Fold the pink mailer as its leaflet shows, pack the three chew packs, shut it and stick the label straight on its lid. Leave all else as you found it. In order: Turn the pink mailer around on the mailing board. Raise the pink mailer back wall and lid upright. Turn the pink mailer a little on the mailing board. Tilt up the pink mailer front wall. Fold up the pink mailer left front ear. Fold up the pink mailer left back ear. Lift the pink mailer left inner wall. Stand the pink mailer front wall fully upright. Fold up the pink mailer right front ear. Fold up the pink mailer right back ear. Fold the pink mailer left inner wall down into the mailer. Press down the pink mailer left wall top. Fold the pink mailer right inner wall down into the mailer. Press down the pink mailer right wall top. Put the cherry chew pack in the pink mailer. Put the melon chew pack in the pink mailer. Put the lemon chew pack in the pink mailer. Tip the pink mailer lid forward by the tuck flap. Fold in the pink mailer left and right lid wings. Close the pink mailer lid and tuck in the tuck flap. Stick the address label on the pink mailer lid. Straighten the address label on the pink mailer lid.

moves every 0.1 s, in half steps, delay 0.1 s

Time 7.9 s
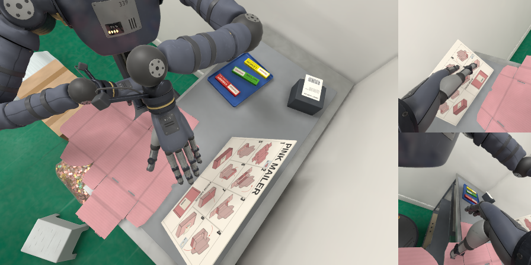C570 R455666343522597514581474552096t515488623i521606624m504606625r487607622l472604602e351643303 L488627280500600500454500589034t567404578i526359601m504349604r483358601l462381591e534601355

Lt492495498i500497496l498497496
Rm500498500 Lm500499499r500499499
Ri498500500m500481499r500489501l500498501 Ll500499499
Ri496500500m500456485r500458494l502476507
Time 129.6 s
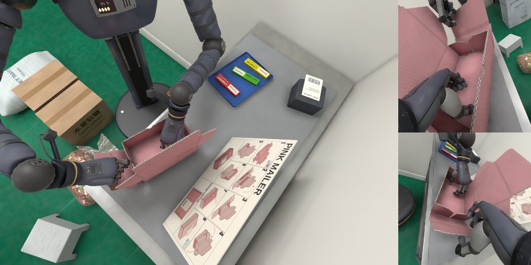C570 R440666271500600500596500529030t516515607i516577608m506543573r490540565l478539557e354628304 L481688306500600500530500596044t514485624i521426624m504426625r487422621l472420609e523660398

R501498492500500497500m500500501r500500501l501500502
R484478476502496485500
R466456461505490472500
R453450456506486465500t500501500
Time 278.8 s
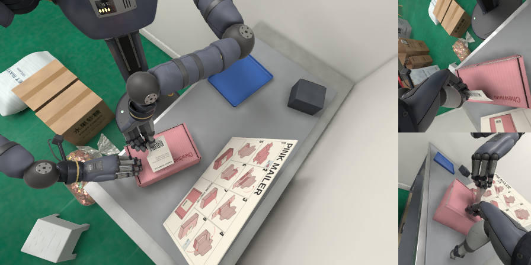C570 R444675275529596501591472530096t515488623i521606624m504606625r487607622l472603603e346606299 L470651290529575441574443464000t515455623i521446625m504448624r488450621l473449609e532610356

hold
hold
L500512500
Rm500493502 L499522501
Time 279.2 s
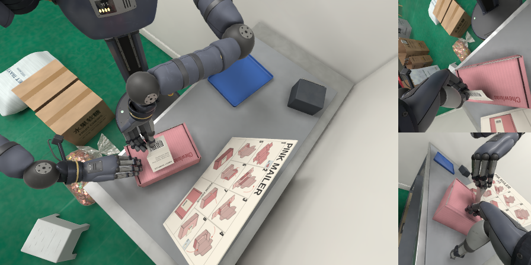C570 R444675275529596501591472530096t515488623i521606624m504607625r487607622l472603603e346606299 L470652290529575441574443464000t516455623i521446625m504448624r488450621l473449609e532611356

L497528505
L495526507
L494526508503506495500
L495524507506512489500
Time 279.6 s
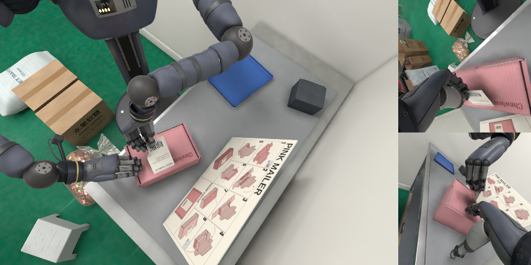C570 R444675275529596501591472531096t515488623i521606624m504606625r487607622l472603603e346606299 L469658292529575441573442463000t516455623i521446625m504448624r488450621l473449609e531613356

L494524508510518484500
L494524508514520480500
L494524508516522478500
Rm501494501 L494524508516522478500
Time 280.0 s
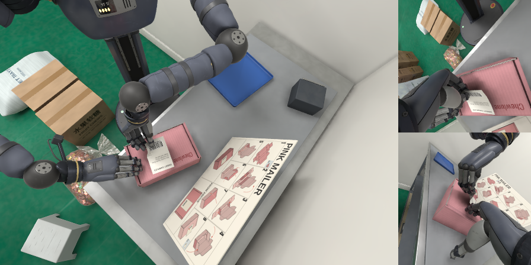C570 R444675275529596501591472531096t515488623i521606624m504606625r487607622l472603603e346606299 L468663294532576443558437448000t516455623i521446625m504448624r488450621l473449609e526612352

L494524508514522480500
L494522508513520481500
L497514505508514488500
hold
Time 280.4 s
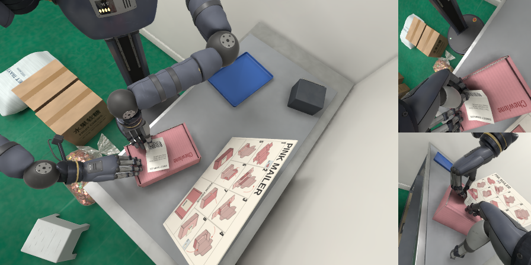C570 R444675275529596501591472530096t515488623i521606624m504607625r487607622l472603603e346606299 L466667295534577445541436435000t516455623i521446625m504448624r488450621l473449609e520611349

hold
Rm501493502
hold
hold
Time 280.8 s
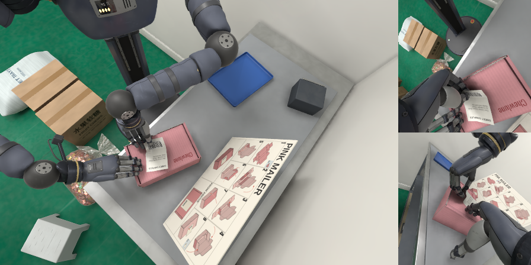C570 R444675275529596501591472530096t515488623i521606624m504606625r487607622l472603603e346606299 L466667295534577445541436435000t516455623i521446625m504448624r488450621l473449609e520611349

Lt504490496
L501502499
hold
hold
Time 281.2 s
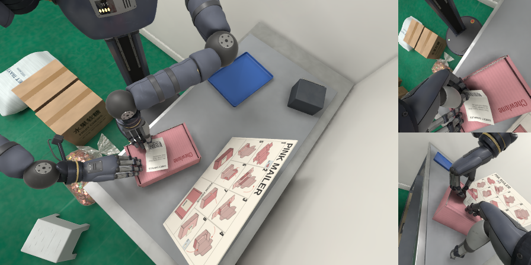C570 R444675275529596501591472530096t515488623i521606624m504606625r487607622l472603603e346606299 L466667295534577445541436435000t515455623i521446625m504448624r488450621l473449609e520611349

hold
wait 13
Rm500493501
Lt503490496m501502499
hold
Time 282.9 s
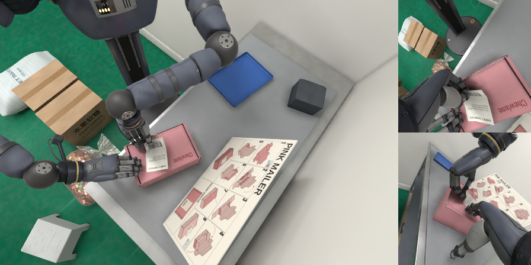C570 R445675275529596501591472530096t515488623i521606624m504606625r487607622l472603603e346606299 L467667295534577445541436435000t515455623i521446625m504448624r488450621l473449609e520611349

hold
hold
hold
Rm501493502
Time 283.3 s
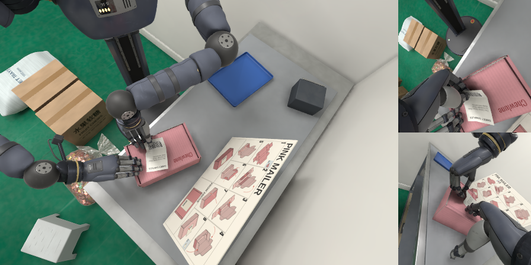C570 R445675275529596501591472531096t515488623i521606624m504606625r487607622l472603603e346606299 L467667295534577445541436435000t515455623i521446625m504448624r488450621l473449609e520611349

hold
L501500499499498501500
L501494499490492506500
L501490499482486513500
L503490500478482514500
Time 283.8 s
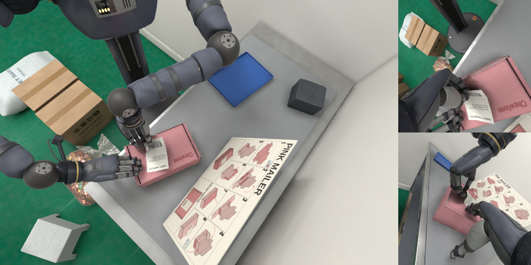C570 R444675275529596501591472530096t515488623i521606624m504607625r487607622l472603603e346606299 L466666295534575443546434440000t515455623i521446625m504448624r488450621l473449609e522611350

L503492500476482516500
L503494500476482516500
L503496500476482516500
L501504501476482516500
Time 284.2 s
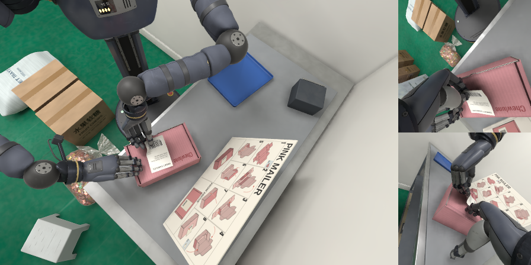C570 R444675275529596501591472530096t515488623i521606624m504606625r487607622l472603603e346606299 L467664295534567434562431462000t515455623i521446625m504448624r488450621l473449609e530615356

L500512503481486514500
L498518504487492509500
L498520504493496504500
hold
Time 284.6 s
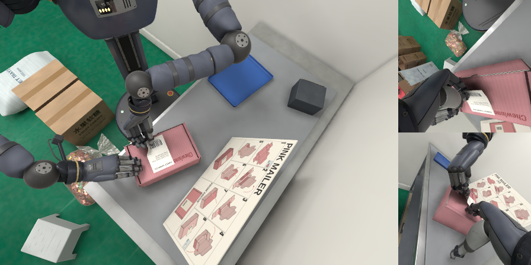C570 R445675275529596501591472530096t515488623i521606624m504606625r487607622l472603603e346606299 L467666296534562430569433474000t515455623i521446625m504448624r488450621l473449609e533619359

hold
Rm500494502
hold
hold
